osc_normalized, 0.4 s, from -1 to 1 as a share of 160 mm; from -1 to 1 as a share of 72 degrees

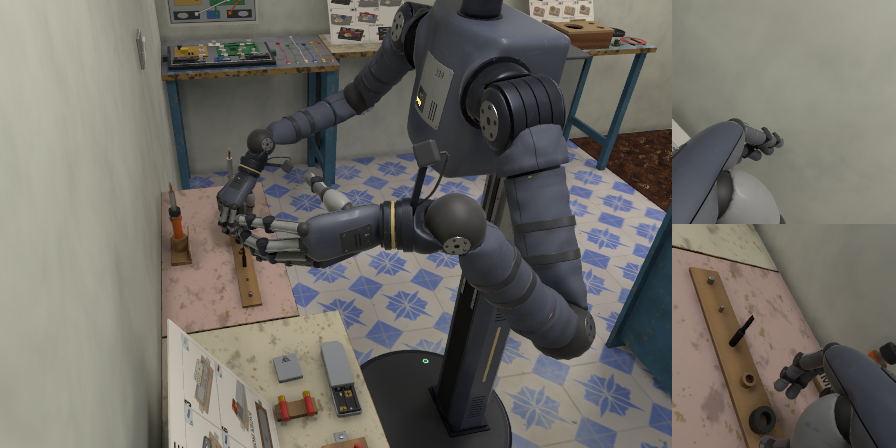R 490 -242 54, 4 4 -100, 74 68 5, 44, tips 15 17 125, 24 76 125, 7 76 125, -10 40 66, -21 39 60. L 459 333 494, 55 -83 -5, -82 -55 16, 96, tips 15 12 123, 21 -106 124, 4 -106 125, -13 -107 122, -28 -104 102. Base. Camera 532 914 873, -20 -79 -58, -97 22 3

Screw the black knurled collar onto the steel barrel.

[0.000, 0.001, -0.096, 0.000, 0.000, 0.000, 0.31, 0.000, 0.037, 0.000, 0.000, -0.032, 0.000, 0.000, -0.032, 0.000, 0.000, 0.000, 0.000, 0.000, 0.000, 0.000, 0.000, 0.000, 0.000, 0.000, 0.000, 0.000, -1.00, 0.000, 0.000, 0.000, 0.000, 0.000, 0.000, 0.000, 0.000, 0.000, 0.000, 0.000, 0.000, 0.000, 0.000, 0.000, 0.000, 0.000, 0.000]
